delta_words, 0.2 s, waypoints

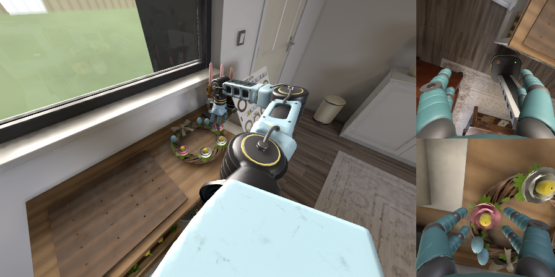R 58 503 612, 0 100 0, -46 0 -89, 60, tips 19 -38 131, 19 38 131, -19 38 131, -19 -38 131. L -390 305 -248, 0 100 0, 39 0 92, 112, tips 19 66 131, 19 -66 131, -19 -66 131, -19 66 131. Base. Head -67 45. Camera 588, 0 71 70, 100 0 0

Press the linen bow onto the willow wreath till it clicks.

R down 14 tipaway 0 open 1t500500500i500500500m500500500r500500500 L right 0 B500500500
